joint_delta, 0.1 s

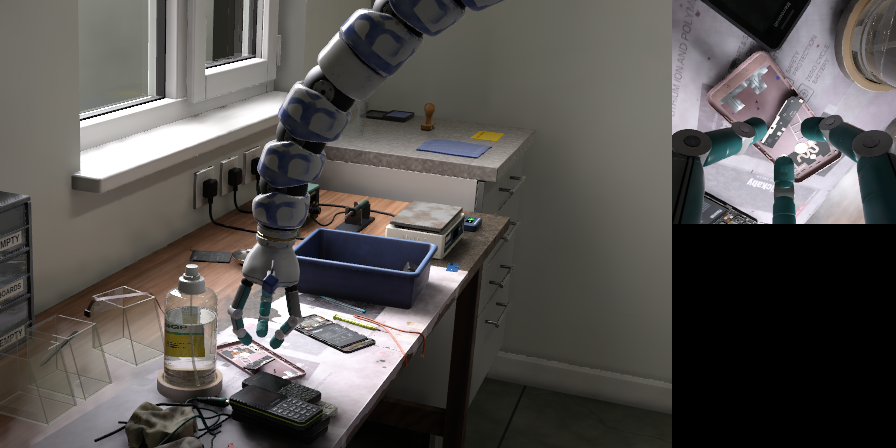R joints 41 28 -21 -11 -4 -12 13, 789 -284 56, 9 5 -100, 99 -15 8, 33, tips 0 -24 147, 21 12 147, -21 12 146. Torso joints 773. Camera 218 1048 663, 31 -91 -28, -94 -34 6

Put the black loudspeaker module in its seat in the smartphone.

R499485517511481504478500t500500500i500500500m500500500
